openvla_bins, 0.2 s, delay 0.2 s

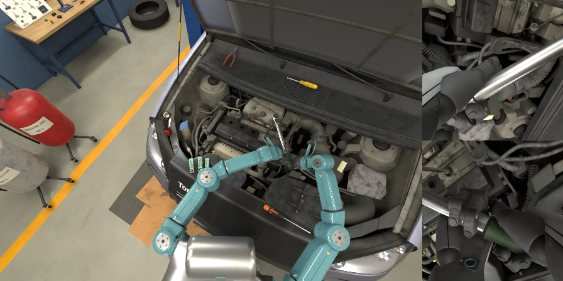R 334 95 1004, -88 -10 46, 39 37 84, 0, tips 63 97 79, 22 37 77, 5 36 64. L 430 20 1014, 91 -40 7, -13 -44 -89, 0, tips 65 -96 79, 22 -35 63, 5 -36 54. Base. Camera 2006, -7 -48 -88

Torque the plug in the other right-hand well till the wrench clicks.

128 127 128 127 129 127 0 128 128 128 128 128 128 128 128 128 128 128 128 128 128 128 0 128 128 128 128 128 128 128 128 128 128 128 128
